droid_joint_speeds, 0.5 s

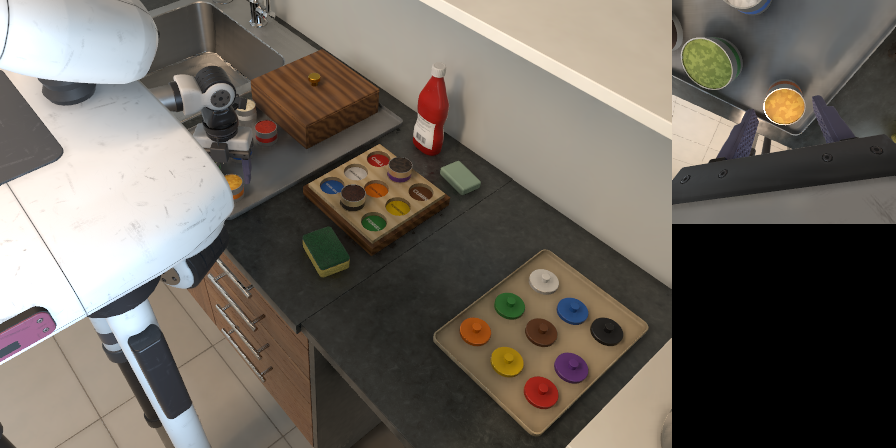R joints -116 94 90 130 87 87 121, 470 284 62, 0 0 -100, 71 -71 0, 68. Torso joints 634. Base. Camera 52 -574 951, 43 51 -75, 77 -63 1

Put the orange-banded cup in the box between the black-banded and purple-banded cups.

[0.00, -0.05, 0.11, 0.00, 0.11, -0.05, -0.01, 0.75, 0.000, 0.000, 0.000, 0.000]
